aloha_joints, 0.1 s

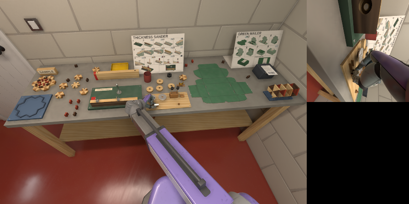R joints -52 73 144 -63 -66 33, 580 383 27, 31 -70 -64, 91 42 -1, 0, tips 15 35 121, 17 61 122, 7 33 79, -8 30 72, -17 31 62. Torso joints 697. Base. Camera 26 198 829, 57 20 -80, 33 -94 0
[-0.901, 1.266, 0.144, -1.096, -1.160, 0.578, 0.00, 0.015, 0.035, 0.121, 0.017, 0.061, 0.122, 0.007, 0.033, 0.079, -0.008, 0.030, 0.072, -0.017, 0.031, 0.062, 0.697, 0.000, 0.000, 0.000]

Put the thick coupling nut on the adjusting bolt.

[-0.901, 1.266, 0.144, -1.096, -1.160, 0.578, 0.00, 0.017, 0.051, 0.115, 0.019, 0.044, 0.117, 0.007, 0.032, 0.074, -0.008, 0.028, 0.067, -0.016, 0.031, 0.059, 0.697, 0.000, 0.000, 0.000]
